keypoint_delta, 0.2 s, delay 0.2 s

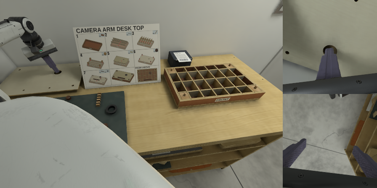R 451 306 -125, 0 100 0, -28 0 96, 128. L -496 421 601, -4 98 20, -77 10 -63, 0. Base. Head 41 46. Camera 467, 0 72 69, 100 0 0

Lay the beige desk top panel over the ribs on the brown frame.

L499520504496501498503500503 B500500500
